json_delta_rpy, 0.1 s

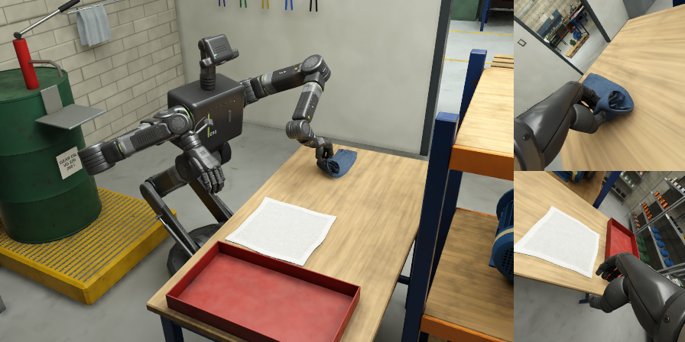R 411 -323 163, 0 0 -100, 100 0 0, 45, tips 15 17 124, 21 76 125, 4 77 125, -12 76 122, -28 79 109. L 491 191 46, 2 11 -99, -16 -98 -11, 3, tips 18 -44 121, 21 -62 125, 4 -60 125, -13 -57 121, -28 -58 109. Base. Camera 1431 -1145 953, -61 62 -50, 73 68 -5

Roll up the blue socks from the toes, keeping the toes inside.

{"left": {"position": {"x": 0.8, "y": 5.4, "z": 6.2}, "rotation": {"roll": -5.2, "pitch": 0.8, "yaw": 0.0}, "grip": 0.00}}
